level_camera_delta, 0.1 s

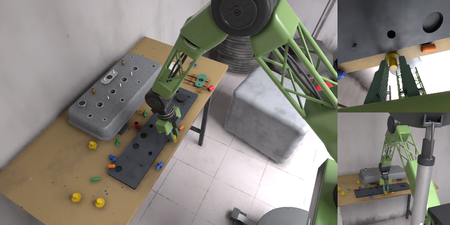R 26 913 605, 23 96 -13, 49 1 87, 22. Camera 933, 0 77 63, 100 0 0

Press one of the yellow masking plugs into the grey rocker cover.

R500501499
